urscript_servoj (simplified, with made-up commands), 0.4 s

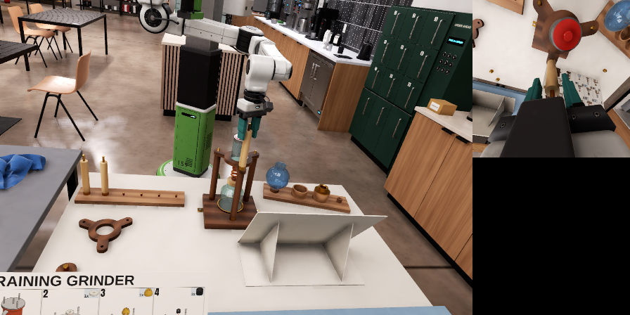R joints -113 86 95 83 -86 -85 151, 516 497 393, 0 0 -100, -86 51 0, 42. Torso joints 599. Base. Camera 1464 766 818, -85 -26 -47, -37 92 15
servoj([-1.9766, 1.4965, 1.6517, 1.4424, -1.5073, -1.4786, 2.6366])
rq_move(141)
set_torso([0.599])
set_base([0.000, 0.000, 0.0000])

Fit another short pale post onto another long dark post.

servoj([-2.0587, 1.5613, 1.6132, 1.6926, -1.5526, -1.5251, 2.3632])
rq_move(119)
set_torso([0.605])
